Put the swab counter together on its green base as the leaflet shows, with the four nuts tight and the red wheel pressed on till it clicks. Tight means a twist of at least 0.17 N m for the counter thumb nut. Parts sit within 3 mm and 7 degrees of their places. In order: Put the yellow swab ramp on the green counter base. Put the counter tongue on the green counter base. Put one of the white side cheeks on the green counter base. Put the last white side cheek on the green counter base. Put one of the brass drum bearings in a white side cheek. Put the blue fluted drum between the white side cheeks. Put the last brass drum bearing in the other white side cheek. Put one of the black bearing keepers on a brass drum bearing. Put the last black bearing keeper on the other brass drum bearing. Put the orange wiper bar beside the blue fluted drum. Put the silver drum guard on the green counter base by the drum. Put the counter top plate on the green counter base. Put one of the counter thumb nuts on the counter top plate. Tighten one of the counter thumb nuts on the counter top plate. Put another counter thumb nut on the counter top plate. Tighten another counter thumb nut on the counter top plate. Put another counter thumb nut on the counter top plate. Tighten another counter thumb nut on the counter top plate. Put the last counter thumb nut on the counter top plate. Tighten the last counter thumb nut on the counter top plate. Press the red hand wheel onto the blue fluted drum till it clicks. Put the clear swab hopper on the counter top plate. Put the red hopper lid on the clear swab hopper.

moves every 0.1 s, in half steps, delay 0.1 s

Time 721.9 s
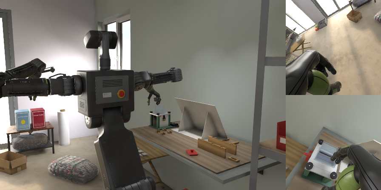C508 R522588738490598516589501546065t515507625i524586626m507587625r490540566l479539560e557527664 L334557605500600500581500441009t515471624i515436625m507456574r490460566l478461560e330531522

B507514493
B502503494
B502500488
B504502476
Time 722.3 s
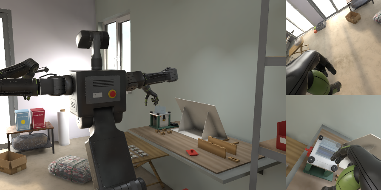C508 R519588735491598516590501543065t515507625i524586626m507587625r490540566l479539560e551526660 L327557608500600500579500439009t515471624i515436625m507456574r490460566l478461560e319531525

B507504465
B509506455
B510507445
B512507437
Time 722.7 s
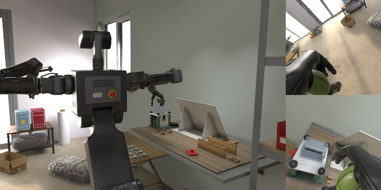C508 R532589728492598517594502534065t515507625i524586626m507587625r490540566l479539560e555527651 L328557620499600500573501431009t515471624i515436625m507456574r490460566l478461560e312531538

B513508430
B514508426
B515508422
B515508421
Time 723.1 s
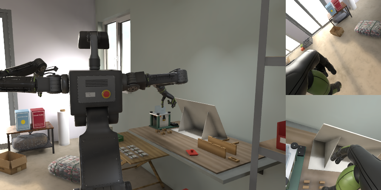C508 R554589710496598518599502515065t515507625i524586626m507587625r490540566l479539560e561527629 L332557645499600500557501418009t515471624i515436625m507456574r490460566l478461560e300531568

B515509420
B515509422
B514508426
B513507431
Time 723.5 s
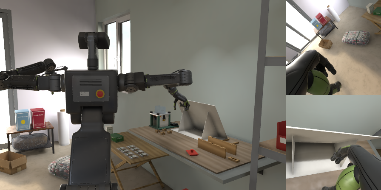C508 R574589684500598519600502491065t515507625i524586626m507587625r490540566l479539560e562527604 L344557673499600501536501407009t515471624i515436625m507456574r490460566l478461560e294531606

B512507438
B510506446
B508505455
B507504465
